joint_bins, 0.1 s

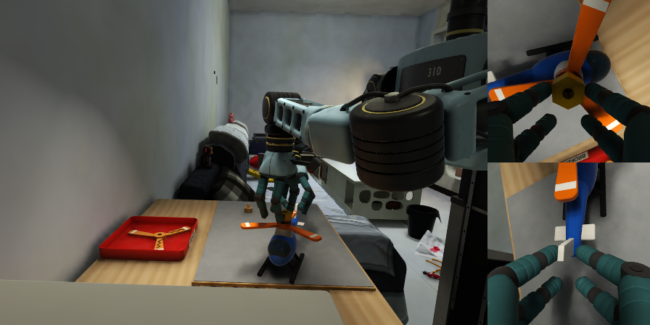R joints -6 54 -14 128 82 -76 61, 331 -151 854, -3 62 -79, 90 -33 -30, 13, tips 19 -15 131, 19 15 131, -19 15 131, -19 -15 131. L joints 69 16 -79 99 -109 98 133, 408 -10 895, 0 0 -100, 59 81 0, 30, tips 18 23 132, 19 -24 132, -19 -21 131, -19 21 131. Torso joints 686. Base. Camera 516 612 1114, -5 -98 -18, -100 5 3

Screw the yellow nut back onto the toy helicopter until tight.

129 127 127 127 128 128 128 30 128 128 128 128 128 128 128 128 128 128 128 128 128 128 128 128 128 128 128 35 128 125 127 128 134 126 128 135 126 128 122 126 128 128 128 128
